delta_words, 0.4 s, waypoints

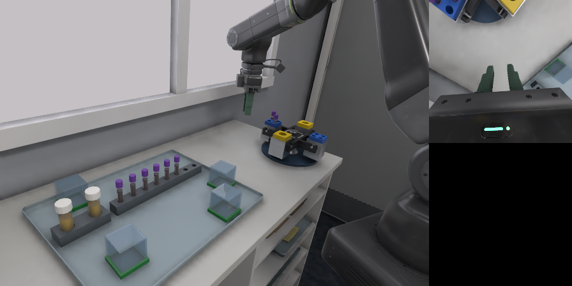R 131 274 877, 1 100 1, 6 1 -100, 25. Base. Camera 1264, 3 42 91, 100 -8 0

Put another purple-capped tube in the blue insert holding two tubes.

R left 110 down 14 near 108 tipleft 1 B500500500
